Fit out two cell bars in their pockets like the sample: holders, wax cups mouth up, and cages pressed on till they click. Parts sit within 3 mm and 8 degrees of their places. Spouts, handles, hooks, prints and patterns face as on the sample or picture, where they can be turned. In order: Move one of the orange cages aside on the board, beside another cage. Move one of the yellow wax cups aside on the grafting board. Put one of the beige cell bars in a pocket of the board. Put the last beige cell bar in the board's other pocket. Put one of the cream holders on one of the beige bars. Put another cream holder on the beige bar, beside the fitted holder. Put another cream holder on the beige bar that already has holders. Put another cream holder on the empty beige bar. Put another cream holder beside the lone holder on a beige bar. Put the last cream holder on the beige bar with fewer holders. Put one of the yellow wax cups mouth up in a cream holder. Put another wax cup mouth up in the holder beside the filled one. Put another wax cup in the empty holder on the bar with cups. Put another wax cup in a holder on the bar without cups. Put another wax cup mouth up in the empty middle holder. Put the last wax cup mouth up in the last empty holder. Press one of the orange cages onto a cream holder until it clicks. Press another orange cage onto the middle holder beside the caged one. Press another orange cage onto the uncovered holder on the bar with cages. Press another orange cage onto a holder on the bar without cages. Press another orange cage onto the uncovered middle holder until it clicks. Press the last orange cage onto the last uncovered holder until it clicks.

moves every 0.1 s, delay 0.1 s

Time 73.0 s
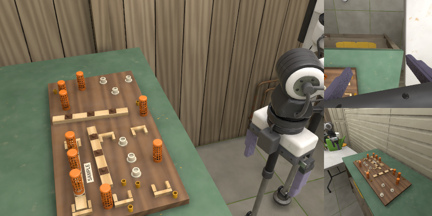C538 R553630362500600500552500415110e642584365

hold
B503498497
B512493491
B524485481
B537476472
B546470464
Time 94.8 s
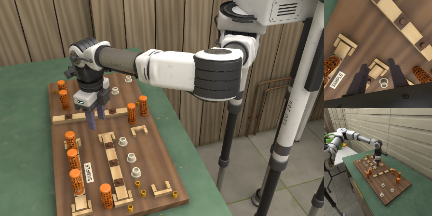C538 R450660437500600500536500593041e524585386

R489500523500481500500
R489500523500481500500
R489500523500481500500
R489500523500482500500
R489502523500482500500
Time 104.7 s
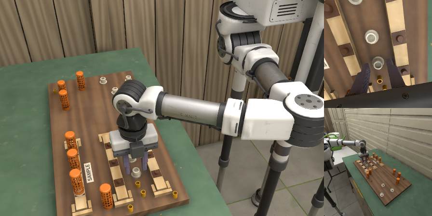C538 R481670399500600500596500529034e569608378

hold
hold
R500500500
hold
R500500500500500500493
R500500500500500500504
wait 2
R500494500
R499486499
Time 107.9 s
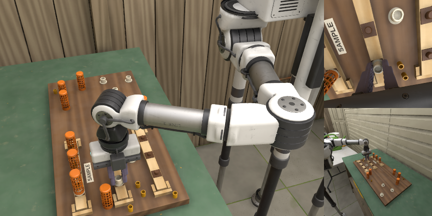C538 R471668389500600499596500529019e561608377

R500501501
R500500501
hold
hold
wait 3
R500493500
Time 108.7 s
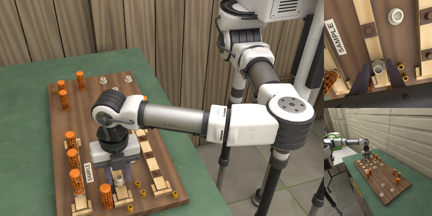C538 R471668389500600500596500529034e561608377

R500485501
R501476506
R503475514
R508486529
R511501541
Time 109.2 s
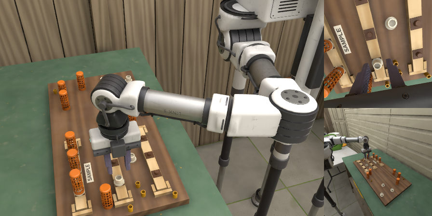C538 R471659392499600500596500529034e561603377

R513509546
R511511542
R508512529
R504514515
hold
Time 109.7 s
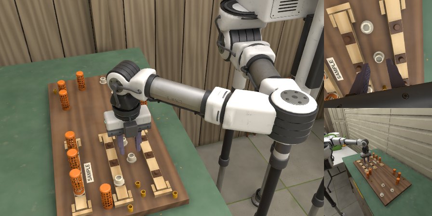C538 R477664412499600500596501529034e561604377

R500504501
hold
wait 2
R501506500
R501512500
R501515499
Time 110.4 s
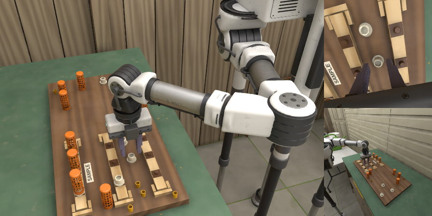C538 R477667412500600500596500529034e561605377

R500513499500499500480e501509499
R500509500e501508500
R500504500
hold
R500500500
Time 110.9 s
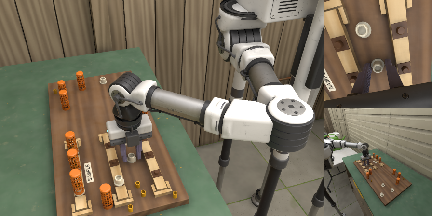C538 R477671412499600500596500529022e561609377

hold
hold
R500500500500500500493
R500500500500500500504
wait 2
R500494500
R499486499
R494476497
R488471493
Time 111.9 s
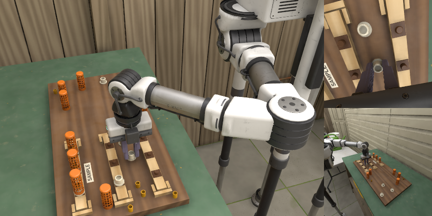C538 R477668412499600500596500529019e561607377

R478479488
R472493484
R476505487
R486509492
R495507497
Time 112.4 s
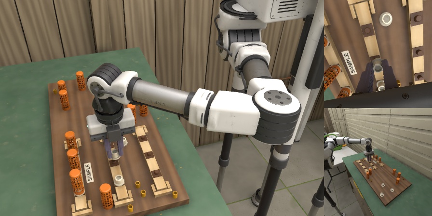C538 R466662406500600500596500529019e553604377

hold
hold
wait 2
R500505499
R500509499
R501512499
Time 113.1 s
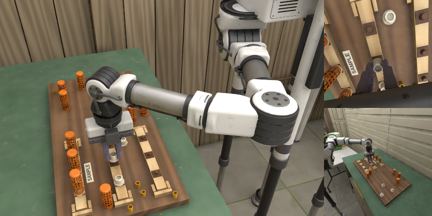C538 R466665405500600500596500529019e552605377

R501512500
R500514500
R500515500
R500513499
hold
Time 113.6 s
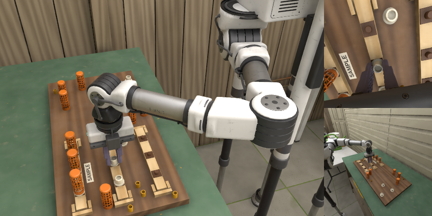C538 R466668405499600500596501530019e552607377

hold
R500507500
R500503500500501500515
R500501501
R500500500
hold
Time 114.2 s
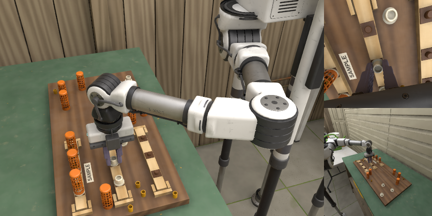C538 R466668405500600500596500529019e552606377

hold
hold
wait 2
R500493501
R500484502500500500492
R501474507
